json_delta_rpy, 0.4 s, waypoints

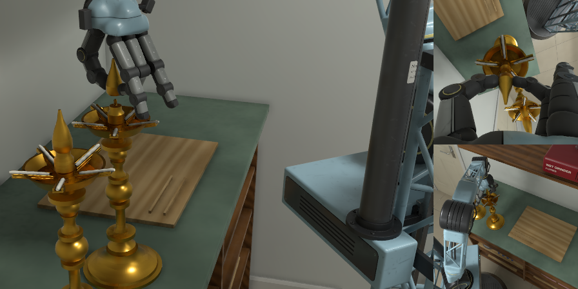R 288 528 387, 0 0 -100, -90 -44 0, 23, tips 0 -25 157, 30 108 171, 0 21 160, -30 97 176. Base. Camera -689 796 756, 81 -39 -43, -42 -91 3

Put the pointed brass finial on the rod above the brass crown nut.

{"arm": {"position": {"x": -0.6, "y": 0.2, "z": -14.1}, "rotation": {"roll": 0.0, "pitch": -0.1, "yaw": -0.4}, "grip": 0.06, "thumb": {"thumb_x": 0.0, "thumb_y": 14.1, "thumb_z": -5.7}, "index": {"index_x": 0.0, "index_y": 1.0, "index_z": -1.1}, "middle": {"middle_x": 0.0, "middle_y": -22.0, "middle_z": -12.1}, "ring": {"ring_x": 0.0, "ring_y": -0.3, "ring_z": 0.2}}, "base": {"forward": -0.1, "left": 0.0, "turn_left": 0.0}}
